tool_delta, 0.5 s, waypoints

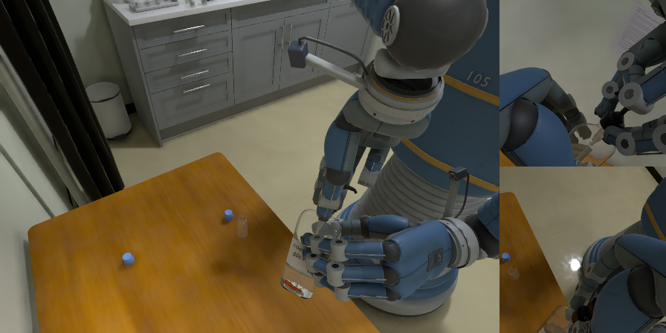R 141 403 335, -21 92 -33, 34 39 86, 20, tips 27 51 198, 42 95 200, 11 97 200, -19 69 90. L 131 474 306, -88 31 36, 46 39 80, 39, tips 26 -40 198, 37 -105 199, 7 -105 199, -22 -103 194. Camera 679, 0 69 72, 100 0 0

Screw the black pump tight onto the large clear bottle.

R501500502499500641485t502524493i498489496m499487495r500500500 L501502500523500492485t501477494i500514496m501507498r500503499
